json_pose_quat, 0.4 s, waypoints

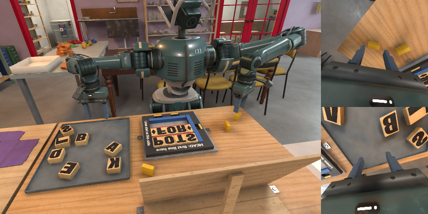R 320 -417 84, 0 1 -100, -11 -99 -1, 63. L 328 208 68, 0 0 -100, 57 -82 0, 52. Base. Camera 978 -230 482, -86 10 -50, 13 99 -2
{"right": {"position": [0.320, -0.417, 0.084], "rotation": [0.003, -0.998, 0.055, 0.001], "gripper": 0.063}, "left": {"position": [0.328, 0.208, 0.068], "rotation": [0.001, -0.954, -0.300, 0.001], "gripper": 0.052}, "base": [0.000, 0.000, 0.000]}

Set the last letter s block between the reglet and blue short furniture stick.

{"right": {"position": [0.315, -0.518, 0.083], "rotation": [-0.002, -0.943, 0.333, -0.004]}}
